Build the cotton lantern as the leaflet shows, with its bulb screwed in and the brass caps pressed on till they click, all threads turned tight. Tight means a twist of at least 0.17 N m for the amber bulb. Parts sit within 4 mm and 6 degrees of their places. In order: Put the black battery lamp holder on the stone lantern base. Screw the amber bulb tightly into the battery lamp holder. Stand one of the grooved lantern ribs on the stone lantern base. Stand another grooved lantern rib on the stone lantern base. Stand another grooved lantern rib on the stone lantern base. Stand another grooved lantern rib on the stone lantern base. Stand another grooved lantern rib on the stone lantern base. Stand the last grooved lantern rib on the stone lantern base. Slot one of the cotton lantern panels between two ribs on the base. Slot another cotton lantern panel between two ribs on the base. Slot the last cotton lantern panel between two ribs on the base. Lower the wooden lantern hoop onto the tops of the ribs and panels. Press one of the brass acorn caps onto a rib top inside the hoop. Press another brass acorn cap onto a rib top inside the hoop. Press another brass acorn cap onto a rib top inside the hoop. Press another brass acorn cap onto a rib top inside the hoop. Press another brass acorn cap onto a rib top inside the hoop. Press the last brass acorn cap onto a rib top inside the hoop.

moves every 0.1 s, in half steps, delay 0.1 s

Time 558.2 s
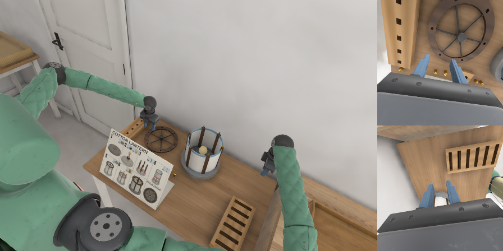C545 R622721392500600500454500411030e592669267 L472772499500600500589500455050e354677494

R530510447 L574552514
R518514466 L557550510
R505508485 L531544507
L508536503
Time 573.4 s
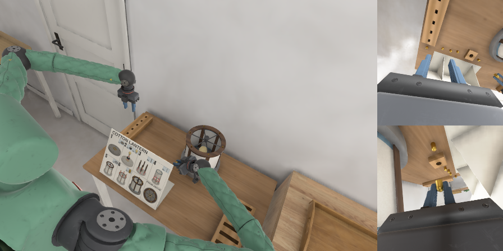C545 R513759429443564552433500426017e590698287 L440724492499600500591500458044e315653488

R515390529e510468526
R525394540e508474536
R537398545
R555426547
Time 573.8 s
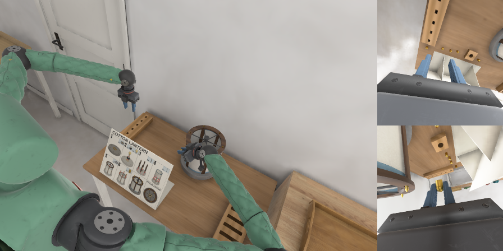C545 R519734437443564551433500426017e593689290 L440724493499600500591500458044e315653488

R569454551
R582476556 L499496499
R593484562
R596490562e500506554
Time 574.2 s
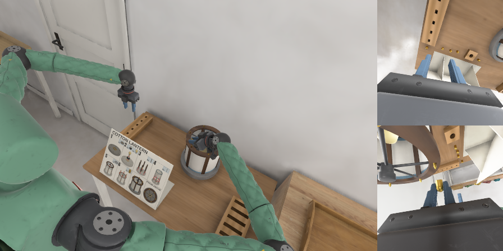C545 R536728449443564551433499426017e593689296 L440724492499600500591500458044e315653488

R596490562
R598488562
R596488562
R596490562
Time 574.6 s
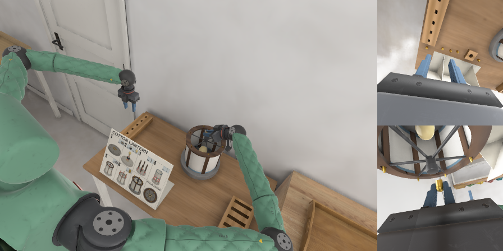C545 R554726460443564551433499426017e593689304 L440724493499600500591500458044e315653488

R593496562
R580510554
R561524542e488514564
R536534522
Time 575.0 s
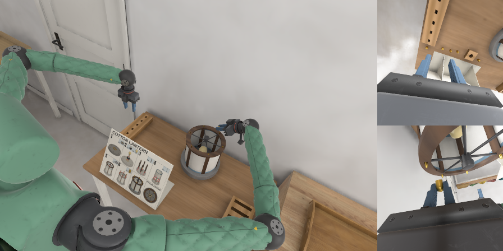C545 R572728472442564551433499426017e591692316 L441724493499600500591500458044e315653488

R512534508
R499522499
hold
hold
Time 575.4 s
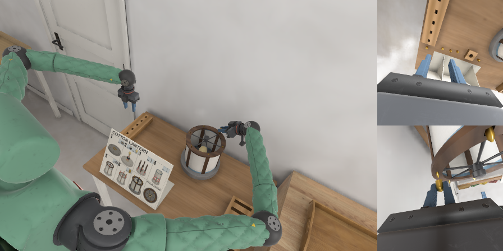C545 R575734474443564551433500426017e590694319 L440724492499600500591500458044e314653488

R497498500
hold
hold
R497498497
